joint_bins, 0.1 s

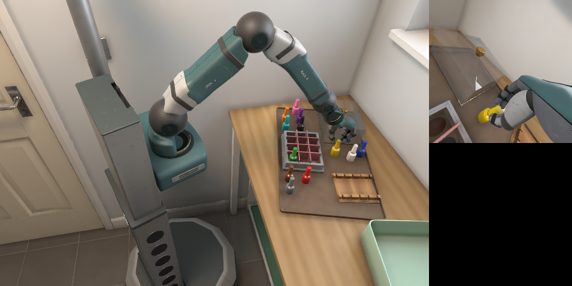R joints 21 40 102 1 0, 632 -205 82, 0 0 -100, 93 -36 0, 21, tips 15 28 124, 21 64 126, 4 64 125. Torso joints 668. Base. Camera -179 -677 908, 36 61 -71, 85 -52 -2

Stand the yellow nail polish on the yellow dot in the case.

128 128 128 128 128 37 128 130 128 128 127 128 128 127 128 128 128 128 128
